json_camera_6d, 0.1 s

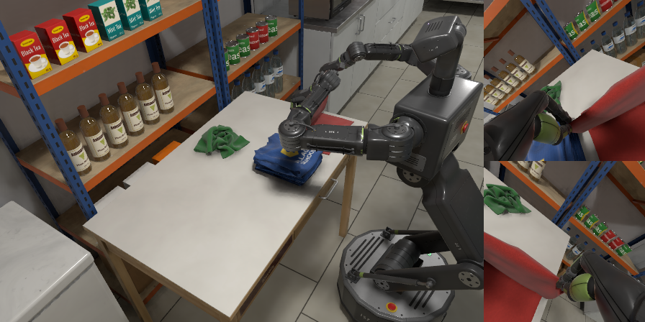R 385 -343 1730, 2 73 69, -82 -38 42, 0, tips 12 48 122, 21 44 124, 1 53 128, -13 47 122, -28 49 109. L 248 -204 1581, 1 73 69, 83 38 -41, 0, tips 15 -37 124, 21 -53 126, 6 -51 126, -13 -47 121, -28 -49 110. Base. Camera 1872, -10 -76 -64
{"right": {"position": [0.385, -0.343, 1.730], "rotation": [-0.570, 0.571, -0.591, -0.822, -0.381, 0.424], "gripper": 0.000, "thumb": [0.012, 0.048, 0.122], "index": [0.021, 0.044, 0.124], "middle": [0.001, 0.053, 0.128], "ring": [-0.013, 0.047, 0.122], "little": [-0.028, 0.049, 0.109]}, "left": {"position": [0.248, -0.204, 1.581], "rotation": [0.556, -0.574, 0.601, 0.831, 0.377, -0.409], "gripper": 0.000, "thumb": [0.015, -0.037, 0.124], "index": [0.021, -0.053, 0.126], "middle": [0.006, -0.051, 0.126], "ring": [-0.013, -0.047, 0.121], "little": [-0.028, -0.049, 0.110]}, "base": [0.000, 0.000, 0.000]}

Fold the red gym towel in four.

{"right": {"position": [0.389, -0.341, 1.729], "rotation": [-0.570, 0.571, -0.591, -0.822, -0.393, 0.412], "gripper": 0.000, "thumb": [0.020, 0.076, 0.106], "index": [0.019, 0.028, 0.114], "middle": [0.005, 0.038, 0.120], "ring": [-0.013, 0.047, 0.122], "little": [-0.028, 0.049, 0.109]}, "left": {"position": [0.251, -0.201, 1.581], "rotation": [0.556, -0.575, 0.600, 0.831, 0.389, -0.398], "gripper": 0.000, "thumb": [0.020, -0.073, 0.106], "index": [0.019, -0.029, 0.115], "middle": [0.005, -0.040, 0.120], "ring": [-0.013, -0.047, 0.121], "little": [-0.028, -0.049, 0.110]}, "base": [0.000, 0.000, 0.000]}
